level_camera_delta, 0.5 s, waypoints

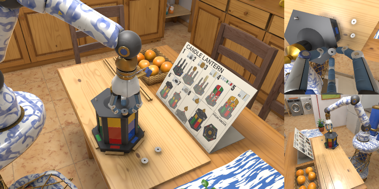R -46 544 629, -6 99 12, 16 13 -98, 29, tips 0 -22 147, 19 11 147, -20 12 146. Base. Camera 763, 2 61 79, 100 -3 0

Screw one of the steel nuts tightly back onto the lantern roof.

R500514501500500500479t500506499i494497499m504497499 B500500500
